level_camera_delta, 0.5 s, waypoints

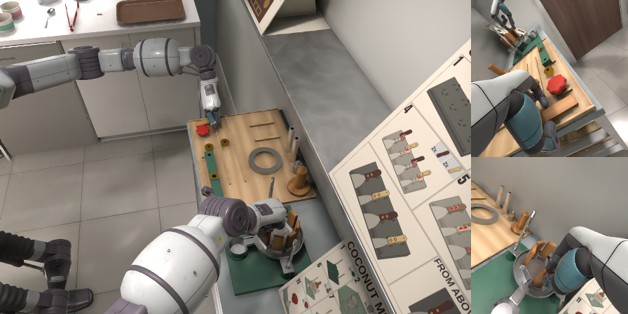R 98 878 497, 10 99 6, 88 -11 46, 0, tips 22 46 153, 25 71 155, 9 55 78. L -74 1009 1055, 11 99 1, -27 2 96, 19, tips 24 -31 133, 25 -85 136, 8 -54 93. Base. Camera 1027, 1 76 65, 100 -2 0

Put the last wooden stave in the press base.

R500502500500500500501t502510497i501491497m500500500 L500500500t500501500m500500500 B500500500
